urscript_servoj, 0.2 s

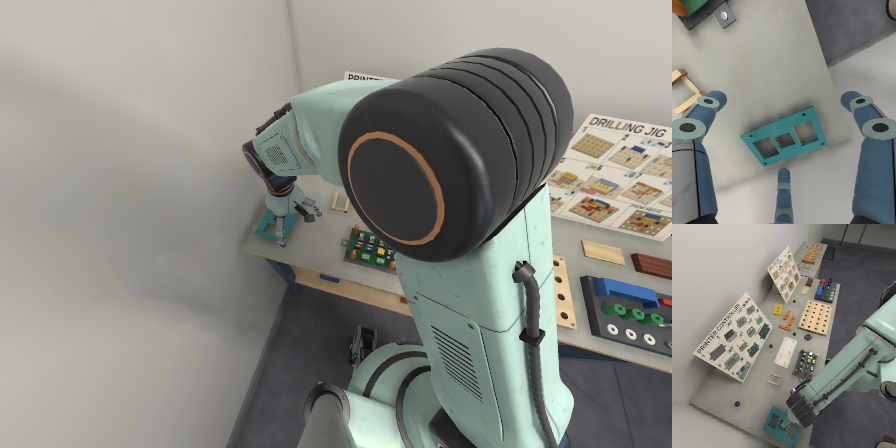R joints -55 33 96 -7 48 -63, 289 432 103, -2 0 -100, -53 85 1, 138, tips 0 -77 147, 66 38 147, -66 38 147. Torso joints 288. Base. Camera 32 228 669, 44 13 -89, 28 -96 0
servoj([-0.9567, 0.5733, 1.6726, -0.1143, 0.8412, -1.1019])
rq_move(8)
set_thumb([0.000, -0.077, 0.147])
set_index([0.066, 0.038, 0.147])
set_middle([-0.066, 0.038, 0.147])
set_torso([0.288])
set_base([0.000, 0.000, 0.0000])

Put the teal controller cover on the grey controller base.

servoj([-0.9762, 0.6164, 1.5939, -0.1117, 0.8657, -1.0526])
rq_move(7)
set_thumb([0.000, -0.077, 0.146])
set_index([0.067, 0.038, 0.146])
set_middle([-0.066, 0.039, 0.146])
